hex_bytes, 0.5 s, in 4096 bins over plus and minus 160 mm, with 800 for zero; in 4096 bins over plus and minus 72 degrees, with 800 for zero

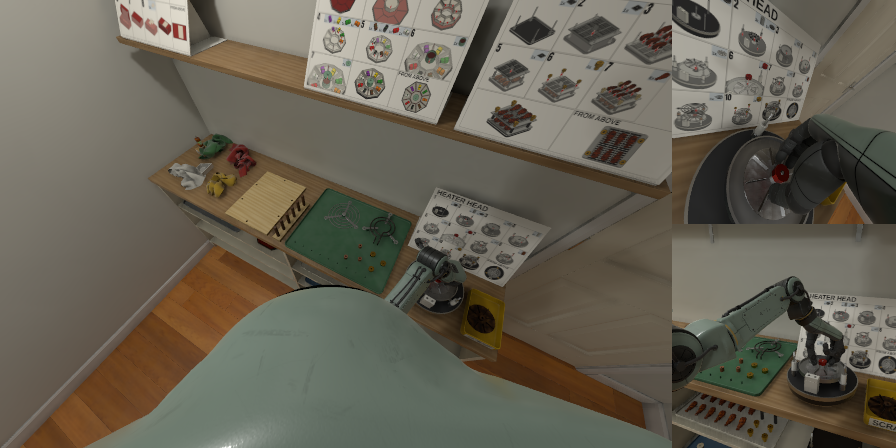R 401 838 314, -1 100 -1, 99 1 13, 34, tips 19 30 148, 31 82 150, 8 83 150, -13 49 76. Base. Camera 1807, 0 83 56, 100 0 0

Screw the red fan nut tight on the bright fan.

7FA80B8047FD7F547EB848008008008008008008007F27FD80080581C800800800
